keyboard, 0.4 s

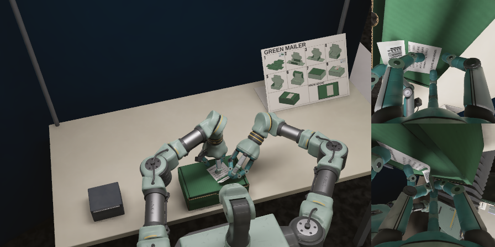R 120 1295 1019, -57 57 -59, 66 -10 -74, 0, tips 0 -4 146, 8 5 146, -5 5 146. L 57 1311 1080, 1 100 2, -96 0 27, 41, tips 0 29 147, 24 -14 146, -25 -14 147. Base. Camera 1409, -3 70 71, 100 4 0

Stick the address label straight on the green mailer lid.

R> z34 L> a43 r21 s23 x1 thumb 0 -3 -1 middle 0 -4 -1
